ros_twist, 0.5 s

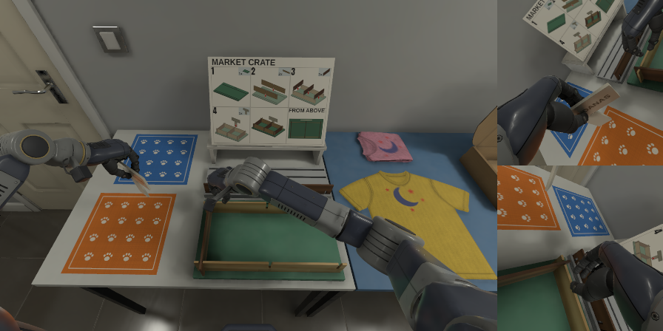R 499 85 116, 2 1 -100, 73 68 2, 13, tips 15 33 125, 21 61 126, 4 61 125, -13 62 122, -28 63 109. L 513 327 219, 7 -5 -100, -81 58 -9, 1, tips 15 -38 124, 24 -54 126, 6 -55 126, -10 -43 56, -22 -42 51. Base. Head 0 50. Camera 111 2 728, 64 0 -77, 0 -100 0

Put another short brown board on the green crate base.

right_twist: {linear: {x: 0.110, y: -0.055, z: -0.003}, angular: {x: 0.03, y: -0.05, z: -1.13}}
right_gripper: {position: 0.013}
right_thumb: {thumb_x: 0.000, thumb_y: 0.000, thumb_z: 0.000}
right_index: {index_x: 0.000, index_y: 0.000, index_z: 0.000}
right_middle: {middle_x: 0.000, middle_y: 0.000, middle_z: 0.000}
right_ring: {ring_x: 0.000, ring_y: 0.000, ring_z: 0.000}
right_little: {little_x: 0.000, little_y: 0.000, little_z: 0.000}
left_twist: {linear: {x: 0.000, y: 0.000, z: 0.000}, angular: {x: 0.00, y: 0.00, z: 0.00}}
left_gripper: {position: 0.000}
left_thumb: {thumb_x: 0.000, thumb_y: 0.000, thumb_z: 0.000}
left_index: {index_x: 0.000, index_y: 0.000, index_z: 0.000}
left_middle: {middle_x: 0.000, middle_y: 0.000, middle_z: 0.000}
left_ring: {ring_x: 0.000, ring_y: 0.000, ring_z: 0.000}
left_little: {little_x: 0.000, little_y: 0.000, little_z: 0.000}
cmd_vel: {linear: {x: 0.000, y: 0.000}, angular: {z: 0.000}}
head: {pan: 0.00, tilt: 0.00}
